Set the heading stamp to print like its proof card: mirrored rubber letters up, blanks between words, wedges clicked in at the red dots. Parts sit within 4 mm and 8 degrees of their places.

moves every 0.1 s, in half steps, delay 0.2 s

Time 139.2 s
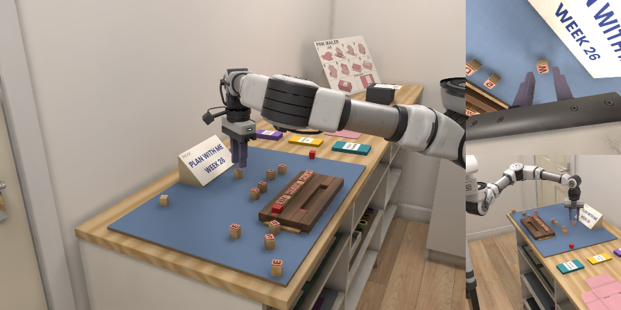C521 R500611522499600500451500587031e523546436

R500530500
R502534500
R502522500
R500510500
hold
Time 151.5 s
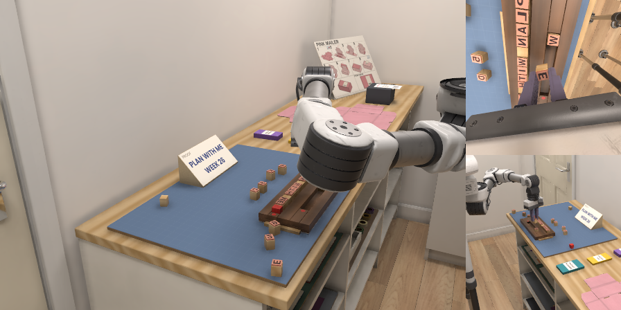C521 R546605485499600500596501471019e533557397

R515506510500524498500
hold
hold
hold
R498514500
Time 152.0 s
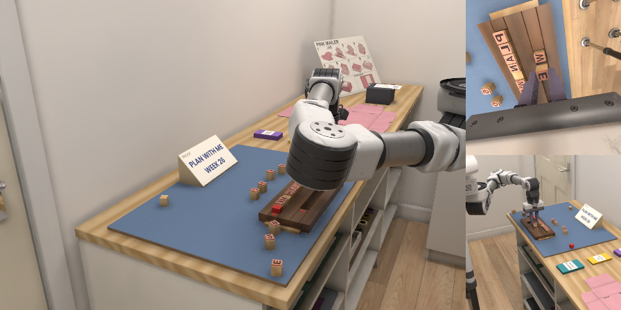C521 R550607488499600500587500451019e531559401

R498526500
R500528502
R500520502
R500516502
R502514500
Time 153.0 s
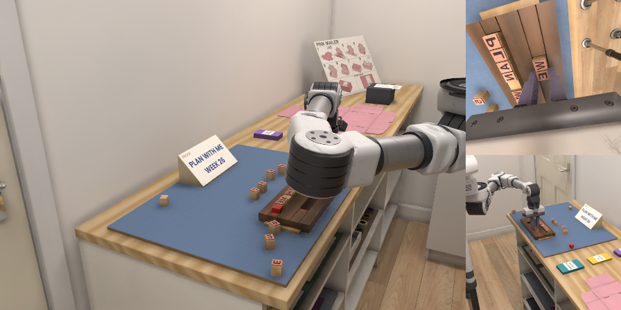C521 R550615488500600500588500452019e530562401

hold
R500500500500500502512
hold
R500500500500500500500
hold
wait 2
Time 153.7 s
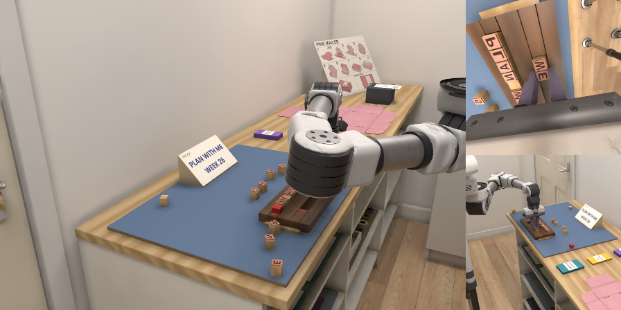C521 R550615488499600500588501452030e530562401

R500498500
R500480500
R498464498500498500500
R495464491500488500500
R491476480500476500500e513492482
R483488463500452500500
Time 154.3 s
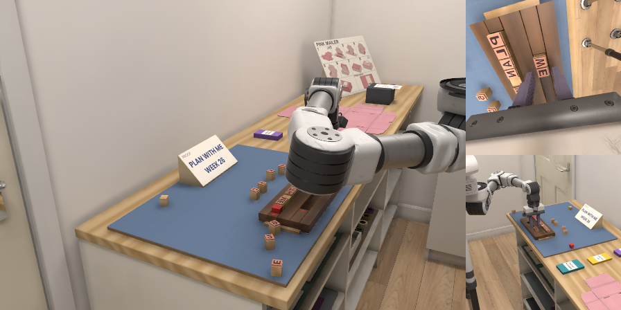C521 R550610488499600500588501453031e531559400

R475498448500430500500
R471500435500414500500
R469500431500410500500
R468500429500408500500
R468500429500408500500
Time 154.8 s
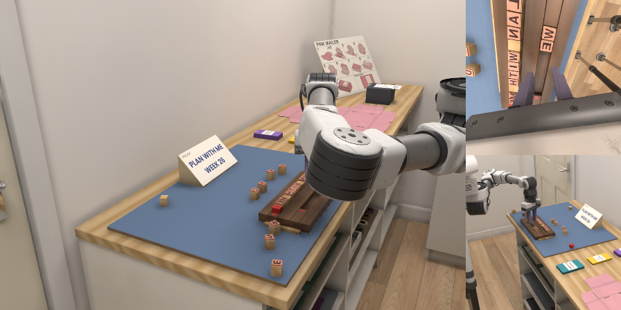C521 R544608476499600500600501507031e542557384

R468500429500406500500e568494437
R467500431500406500500e564494449
R467500431500408500500
R467500431500408502500
R468500429498408502500
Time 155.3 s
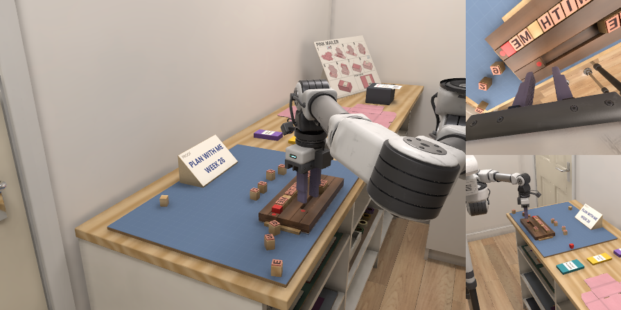C521 R536608457500600500561500579031e559555369

R468500429498408500500
R468500429500408500500
R467500431500406500500
R468500429500406500500e549490481
R468500429500408500500e545492484
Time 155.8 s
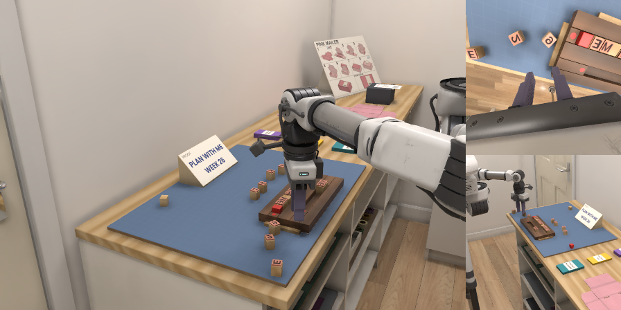C521 R528608438499600500482500598031e575551360

R468502429500408500500e540490488
R467502431498410500500e534486491
R471510437498416500500
R475516446498428502500
R483516461500448502500
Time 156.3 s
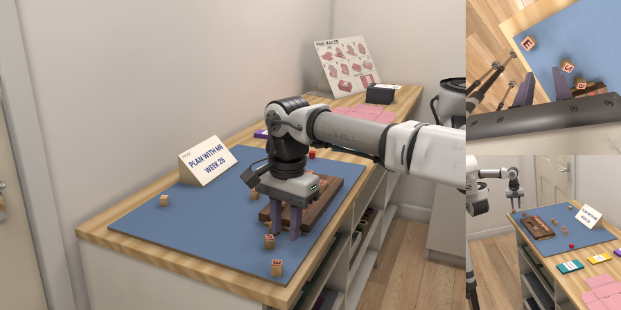C521 R520608420500600500415500553031e584548357

R489512476500468500500
R493508489500486500500
hold
hold
hold
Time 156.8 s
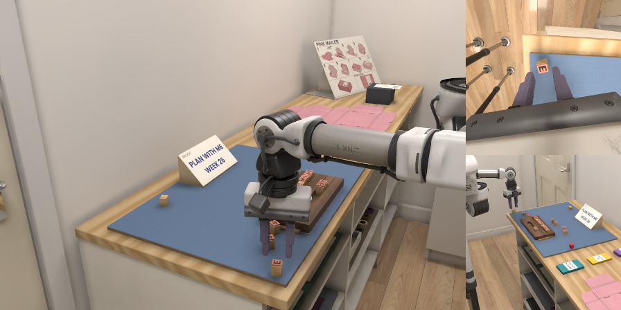C521 R516611412500600499402500522031e586548357

R500500500500500500500
R500502500
R502516500
R502530502
R502530502
R500522500
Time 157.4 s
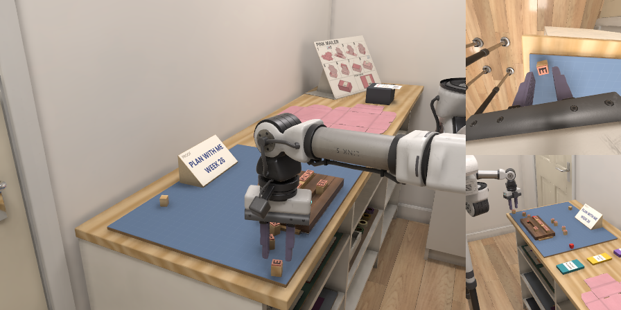C521 R516615413499600500402500522031e586550357

R500512500
hold
hold
hold
R500500500500500500469
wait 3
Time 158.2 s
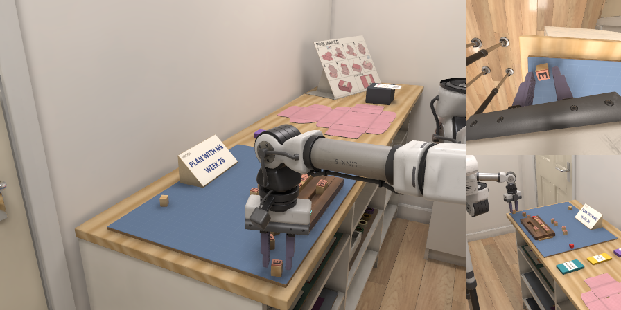C521 R516618413499600499402500522031e586551356

hold
hold
R500484500
R500460500
R502446502500506500500
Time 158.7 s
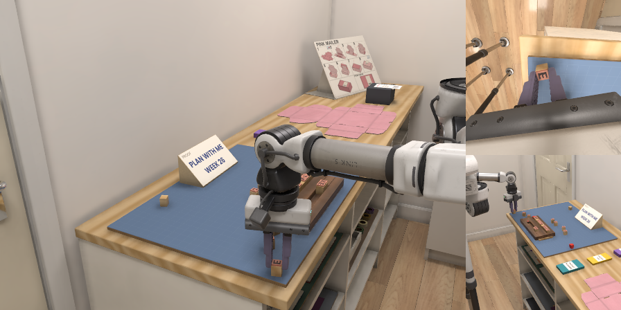C521 R517617413500600499402500522019e586550356

R505450511500516500500
R510464526500536500500
R520474543500560500500e483504506
R526484556500578500500
R529492565500588500500
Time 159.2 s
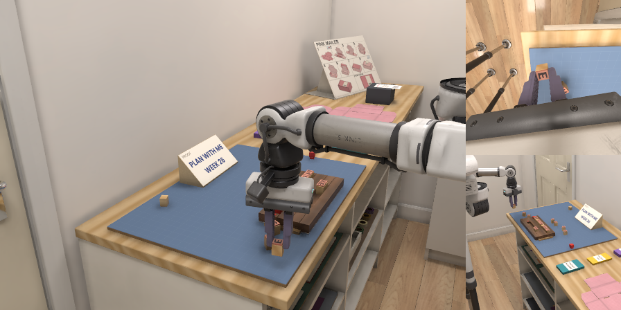C521 R518606416499600499408500539019e585546358

R529498567500592500500
R529500567500594498500
R529500567500594498500
R531500567500592500500
R531500567502592500500e449524521
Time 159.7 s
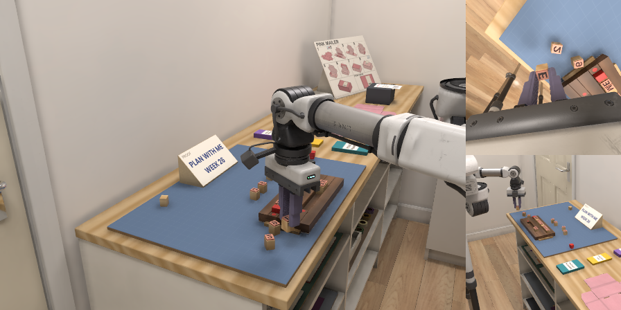C521 R525605433499600499465501594019e576550360

R529500565502592500500
R529500565500592498500
R531500567500594500500
R531500567500594500500
R529500567500592500500
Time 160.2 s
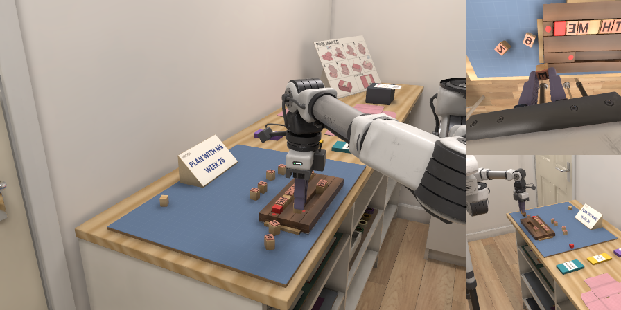C521 R533605451499600500546501589019e561554367

R529500567500592498500
R531500567500592498500
R531500565500592500500
R529500565502592500500e440522564
R527504562502588500500
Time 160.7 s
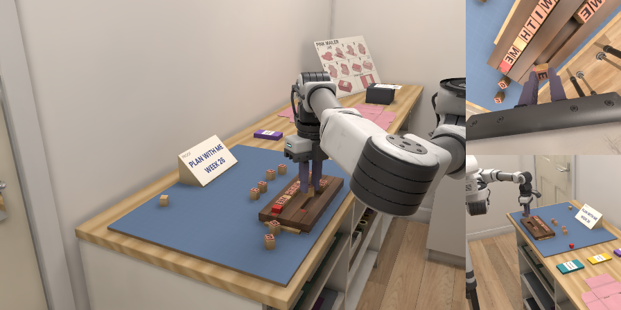C521 R541605468500600500597500525019e545557381

R526510556500580500500
R520512543500562500500
R514510530500542500500
R506506517500522500500
R503502507500508500500
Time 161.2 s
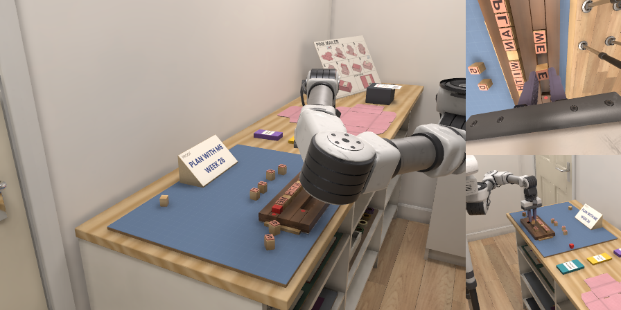C521 R547606482499600500591501458019e534561395

hold
hold
hold
R498514500
R498526498
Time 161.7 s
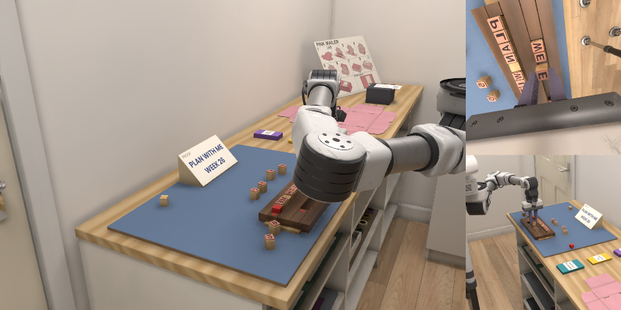C521 R548607484499600500588501452019e533561396

R500528498
R500520500
R502516502
R502514502
R500514502
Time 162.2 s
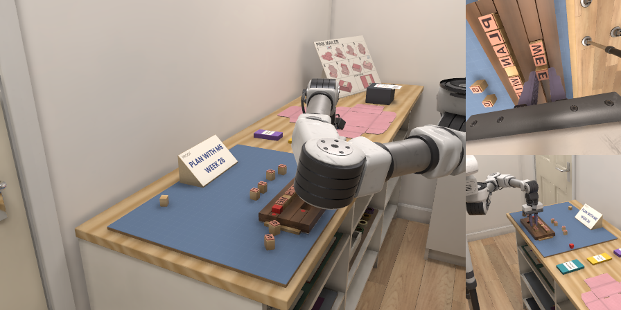C521 R548613484499600500588500452019e533564396

R500512502
hold
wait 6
R498500502500500500512
hold
hold
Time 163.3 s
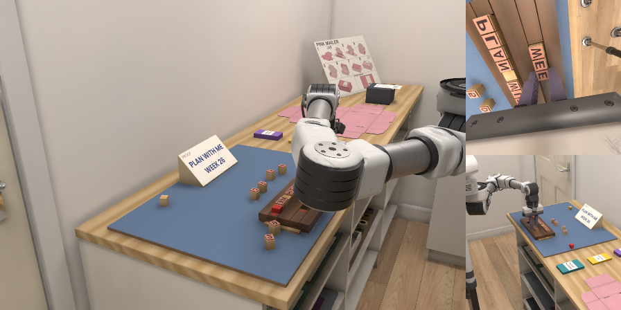C521 R548615484499600500588500452019e533565396

hold
hold
hold
R500490498
R500470498
R495462505500502500500
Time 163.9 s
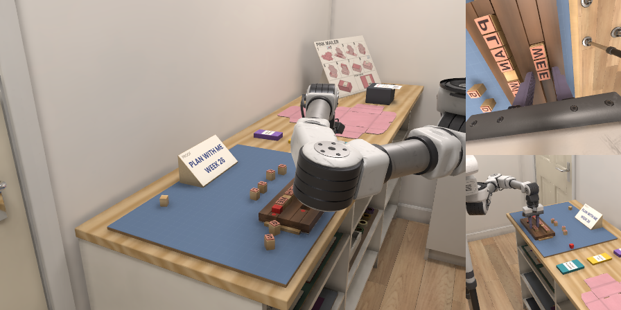C521 R547615484499600500588500452031e533565396

R485468518500504500500
R468482542500510500500
R446494567500516500500
R431500587500520500500
R423502598500522500500
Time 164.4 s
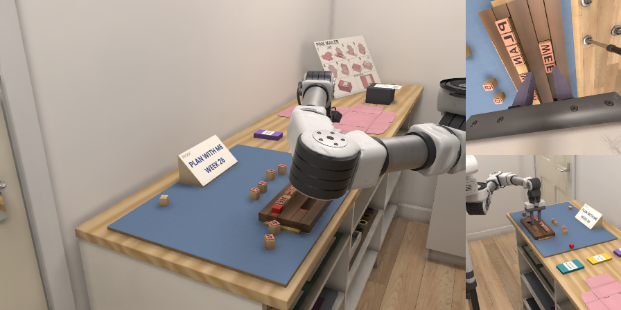C521 R543607490499600500585500448031e529561404

R424506596502522500500
R429512587502520500500e478510584
R444516569502516502500e485514564
R463518547500510502500
R480514525500506502500
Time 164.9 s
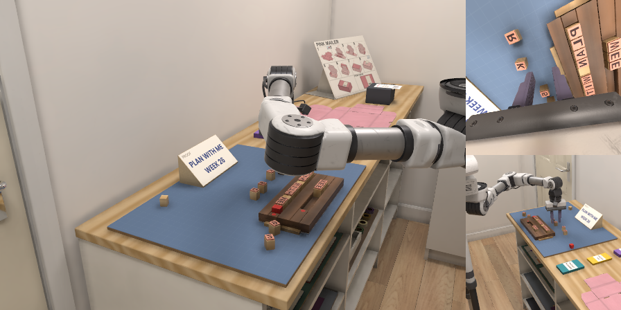C521 R524609513501600500574500433031e522562426

hold
R498502502
hold
hold
R500518498
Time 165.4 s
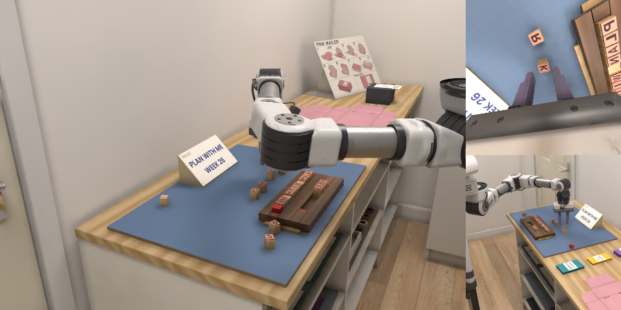C521 R520611518499600500571500430031e521563429

R500532498
R500534498
R500522500
R500512500
hold
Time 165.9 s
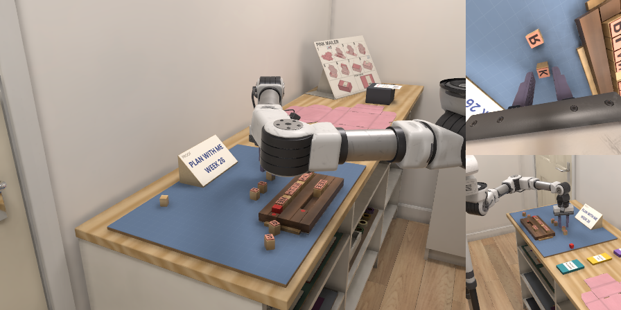C521 R520617517499600500572500430031e521566428

hold
hold
R500500500502500500469
hold
hold
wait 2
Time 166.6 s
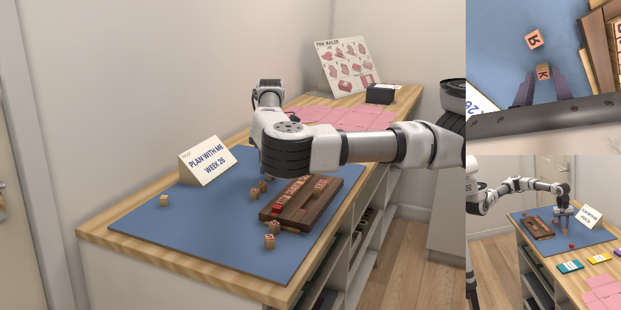C521 R520618517499600501572501430027e521566428

hold
R500486500
R500460500
R503446494500498500500
R510452485498496500500
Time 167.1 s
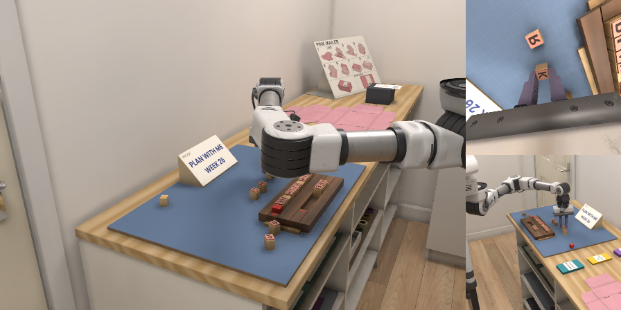C521 R520614517499600501571501430019e522564428

R523464465498494500500
R536472445500488500500
R547482424500484498500
R553492415500482498500
R557498413498482498500e526510417
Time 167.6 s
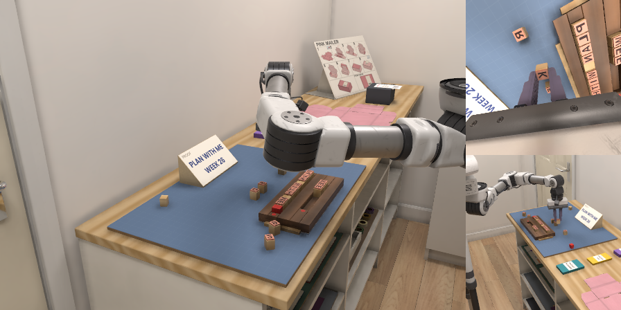C521 R527605507499600501577501436019e524560418

R557500413498482500500
R554504417498484500500
R549508424500486498500
R539510441500488498500
R526510461500492498500
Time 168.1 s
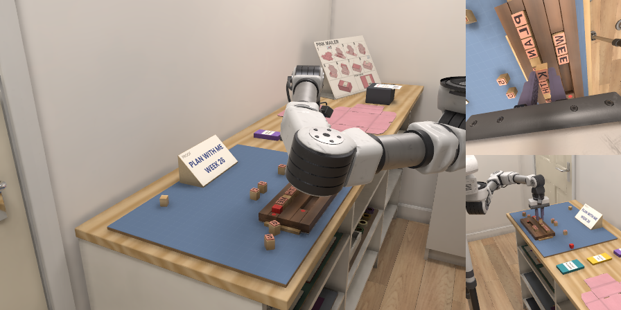C521 R541605485499600500585501448019e533561397

R513508480498496500500
R505504493498498500500
hold
R500500500
hold
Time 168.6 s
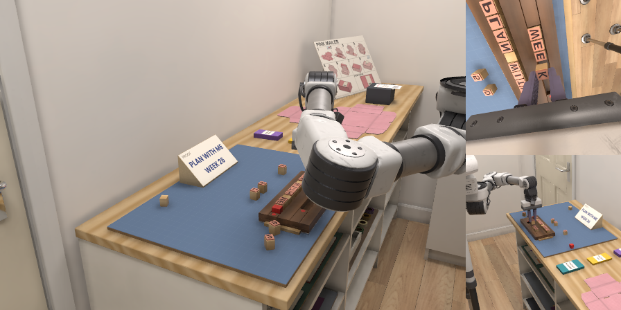C521 R545607479499600500588500452019e536562392

R500508500
R500520500
R500528500
R500524500
R500518502
R500514502
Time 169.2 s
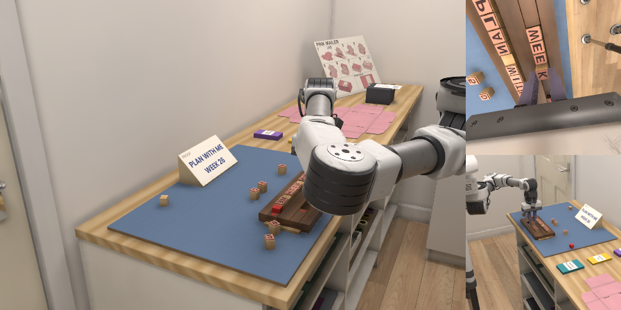C521 R545612479500600499588500452019e536565391

R502514502
R500514502
R500508502
hold
hold
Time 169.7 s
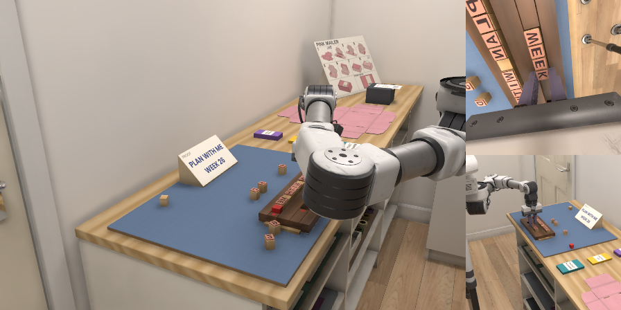C521 R545615480499600499588500452019e536566391

hold
R498500500502500500512
hold
hold
hold
hold
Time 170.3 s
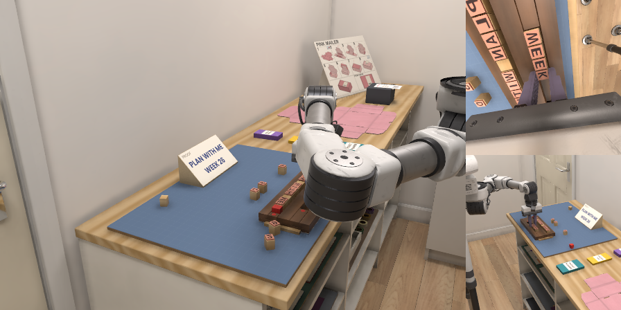C521 R545615480500600500588500452022e536566391

hold
R500490500
R500468500
R492460501500502500500
R478468501500508500500
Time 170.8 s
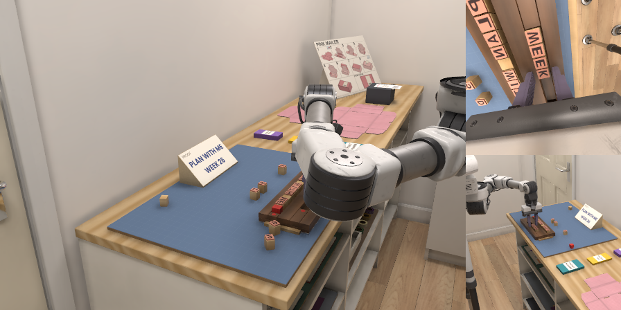C521 R545612480499600500588501452031e536565391

R451482501498518500500
R419494503498528500500e502476498
R394500505500536500500e499478504
R380500503500542500500
R374500504502544500500
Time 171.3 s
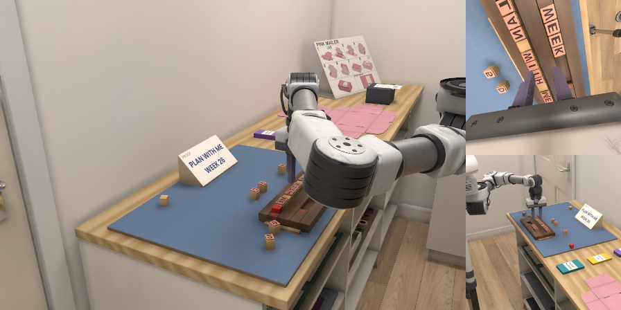C521 R530608480500600500577500436031e536560392

R374504504502544500500
R374502504500544502500
R374502504500544502500
R374502506500544502500
R374502506500544502500
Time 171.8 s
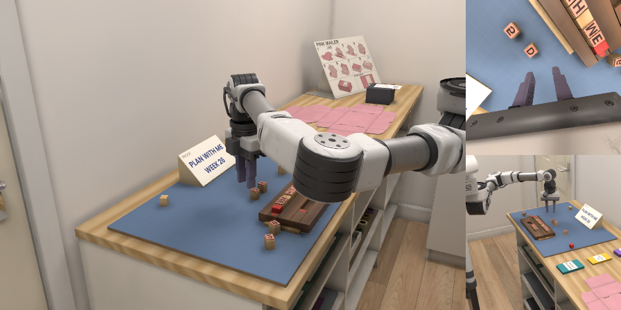C521 R497607481501600500546500411031e531562399

R372500504500544502500
R372500504500546502500
R380506505500542502500
R392512505500538502500
R417516502502530502500
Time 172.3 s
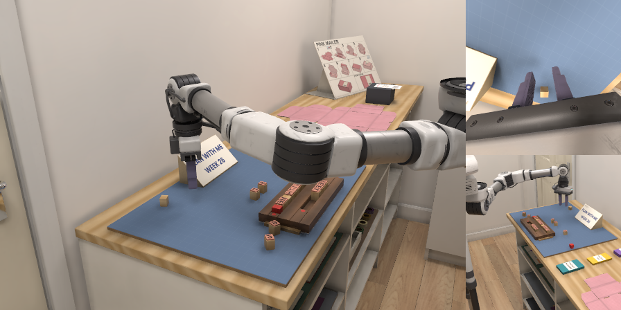C521 R465608482501600500509500400031e524561416

R443518502502520502500
R469516502500510502500
R488508502
R496502501500502502500
hold
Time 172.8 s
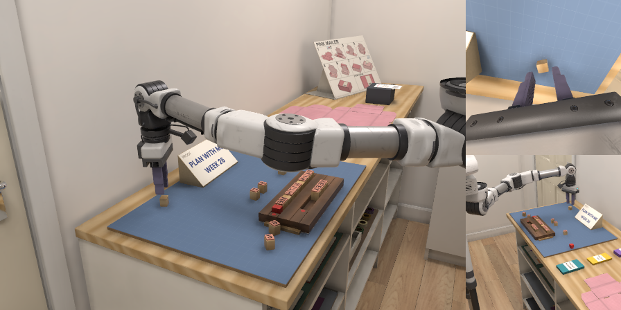C521 R452611482501600501493501400031e522562427

hold
R500516500
R502532500
R502534500
R500522500
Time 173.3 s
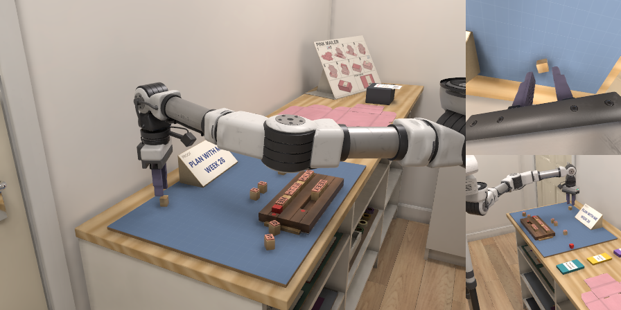C521 R452614482500600501492501400031e522564427

R500510500
R500504500
hold
hold
R500500500500500500469
hold
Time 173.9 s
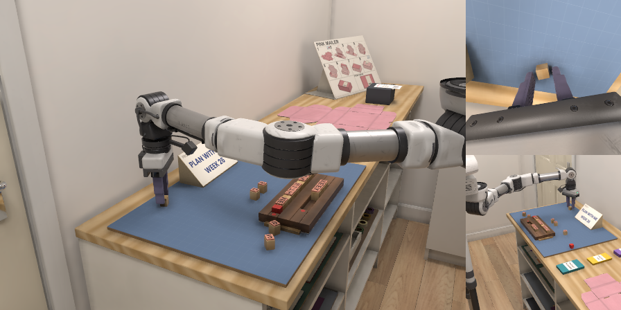C521 R452617482500600501492501400031e522565426

hold
hold
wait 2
R500496500
R500474500
R502452500
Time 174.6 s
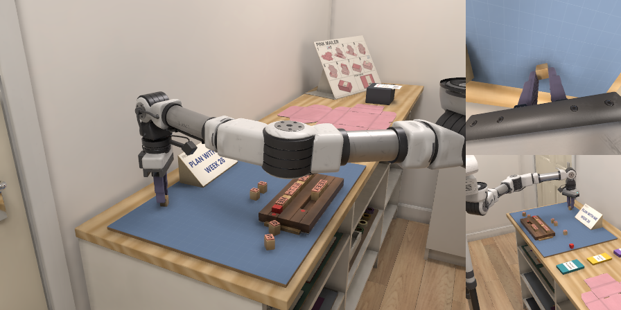C521 R452617482500600501492501400019e522565426

R514448500500496500500
R533458497500488500500
R564470493500476500500
R592478493500466500500e518498428
R612486492500460500500e523504422
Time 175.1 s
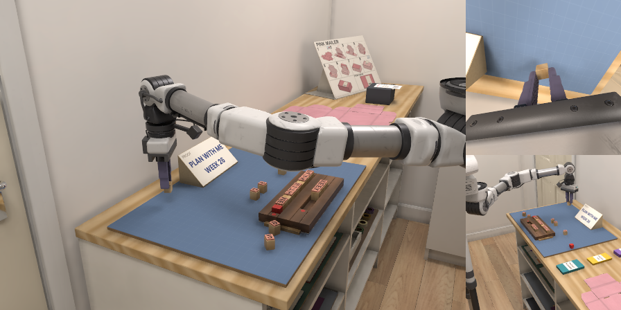C521 R459606482499600501501501400019e523560420

R620494491500458498500
R625500489500456498500
R625500489500454498500
R625500489503454496500
R623500489503456496500
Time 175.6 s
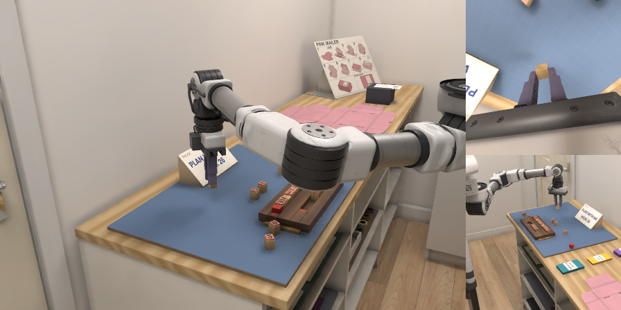C521 R489605480498600500538501407019e530560401

R625500489500456498500
R624498491500456498500
R624498491500456498500e523494465
R621500489500456498500e520496473
R611504490500458498500
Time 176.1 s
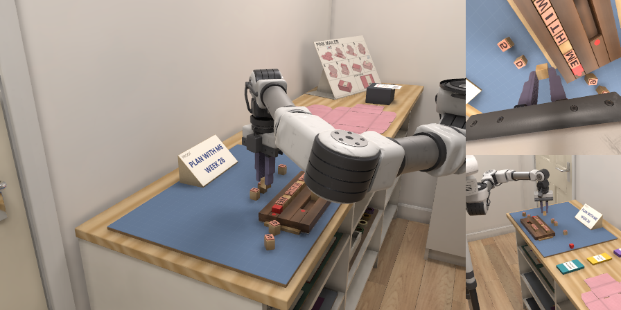C521 R521605477498600501571501429019e538559389

R596508493500464498500
R569510496500474498500
R543510498500484498500
R520508499
hold
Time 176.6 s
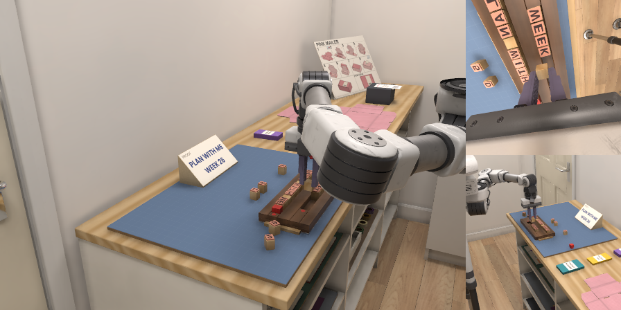C521 R542607475499600500587501451019e540557386

hold
hold
R500512502
R502526502
R502528502
R500522500
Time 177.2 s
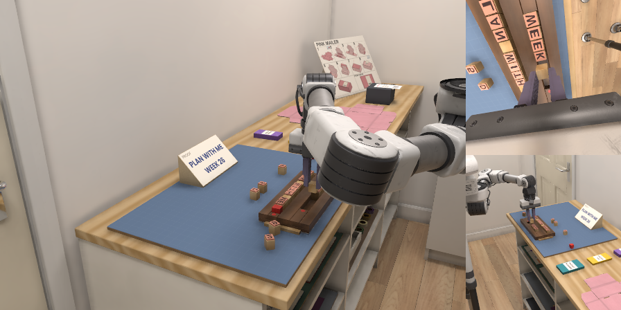C521 R543609475499600500588501452019e540558386

R500516502
R502514502
R502512502
R500510500
R500506500
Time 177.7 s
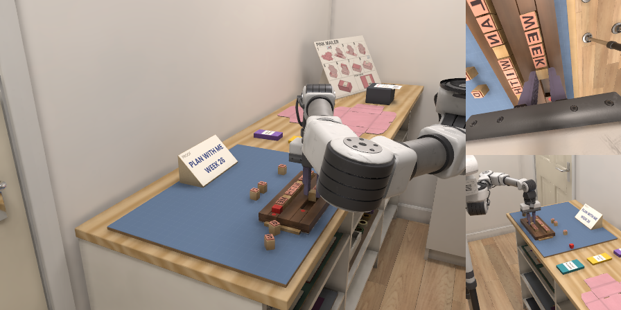C521 R543614476499600500588501452019e540561386

hold
hold
R500500500500500500512
hold
hold
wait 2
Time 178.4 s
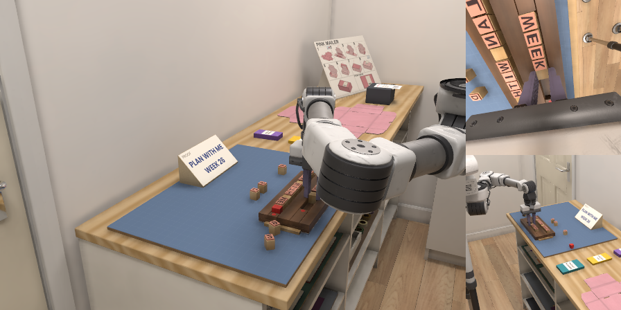C521 R543615476499600500588501452019e540561386

hold
R500496500
R500480500
R498464500500498500500
R493466493500488500500
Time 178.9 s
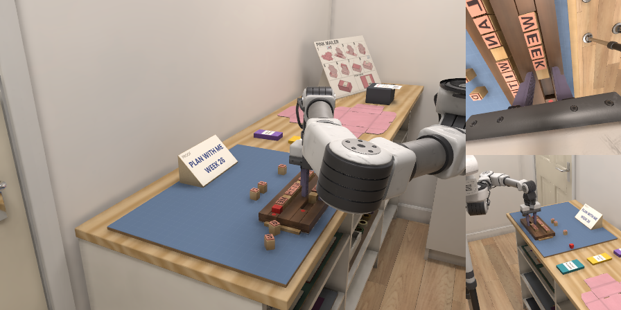C521 R543613476499600500588501452031e540560386

R486476482500474500500
R477488466500448500500
R467496451500424500500
R460500440500408498500
R457500435500400498500
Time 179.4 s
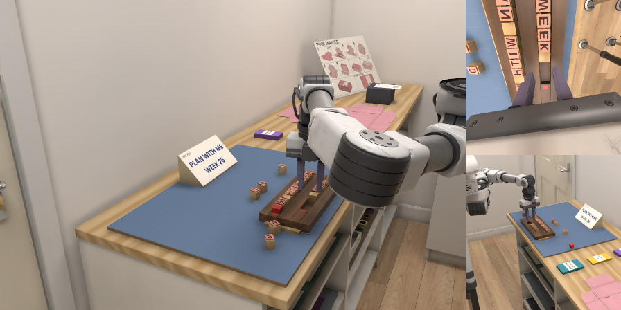C521 R539608469499600500599501485031e546556380

R455500435500398500500
R455500435500398500500e552490461
R457500435500400500500e549490467
R457502435500400500500e547490470
R455502435498400500500
